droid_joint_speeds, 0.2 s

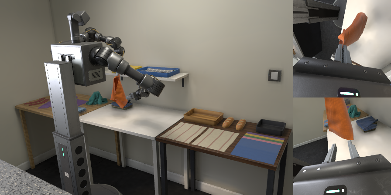R joints 39 45 -68 103 -31 15 40, 441 -86 1031, 6 93 -37, 100 -6 -1, 36. L joints 109 11 -116 92 -58 43 -90, 468 57 1201, -39 -19 -90, 91 4 -40, 3. Torso joints 939. Base. Camera -1066 -1552 1645, 73 62 -29, 63 -77 -6

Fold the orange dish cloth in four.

[-0.06, 0.03, 0.04, 0.14, 0.07, -0.21, 0.09, 0.67, -0.09, 0.19, 0.17, 0.16, 0.03, -0.22, 0.51, 0.96, 0.000, 0.000, 0.000, 0.00]
